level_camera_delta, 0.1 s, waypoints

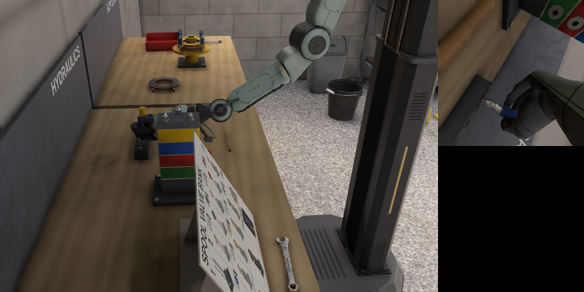R -245 628 1208, -82 19 53, -54 0 -84, 19, tips 20 36 148, 31 74 150, 8 74 150, -14 48 79. Base. Camera 733, 0 50 87, 100 -1 0

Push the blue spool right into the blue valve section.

R500500500499501501484t502525491i498486495m499489495r500500497 B500500501
